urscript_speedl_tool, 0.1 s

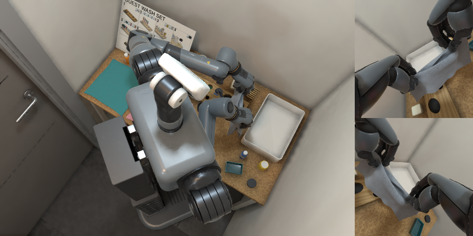R 269 1190 448, 0 100 0, 100 0 5, 2, tips 14 42 121, 25 59 125, 6 62 127, -13 54 121. L 287 1193 595, 0 100 0, -96 0 30, 2, tips 21 -47 119, 25 -65 126, 6 -64 124, -14 -59 121. Base. Camera 1408, 0 93 36, 100 0 0

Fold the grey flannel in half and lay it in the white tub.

speedl(in_tool([0.000, 0.000, 0.000, 0.00, 0.00, 0.00]), a=5) # right
rq_move(255) # right
set_thumb([0.000, 0.000, 0.000]) # right
set_index([0.000, 0.000, 0.000]) # right
set_middle([0.000, 0.000, 0.000]) # right
set_ring([0.000, 0.000, 0.000]) # right
speedl(in_tool([0.000, 0.000, 0.000, 0.00, 0.00, 0.00]), a=5) # left
rq_move(255) # left
set_thumb([0.000, 0.000, 0.000]) # left
set_index([0.000, 0.000, 0.000]) # left
set_middle([0.000, 0.000, 0.000]) # left
set_ring([0.000, 0.000, 0.000]) # left
set_base([0.122, -0.003, -0.51])
